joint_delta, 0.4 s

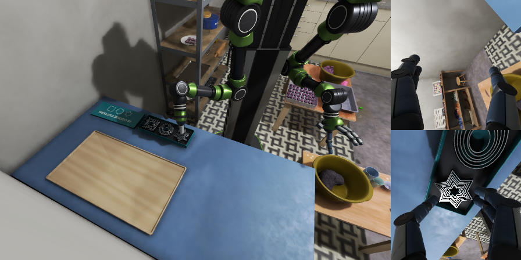R joints 69 -15 128 39 -97 117, 250 -463 858, 1 1 -100, -100 -8 -1, 68, tips 0 -43 145, 12 42 146, -12 42 147. L joints 9 -35 140 0 -73 -1, 421 274 941, 94 14 -32, -31 -5 -95, 126, tips 0 75 145, 12 -74 147, -12 -74 147. Torso joints 614. Base. Camera 869 -416 1612, -64 3 -77, 2 100 1

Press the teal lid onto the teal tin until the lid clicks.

R502506505502490505504t500496500i500504500m500505500 B500500500
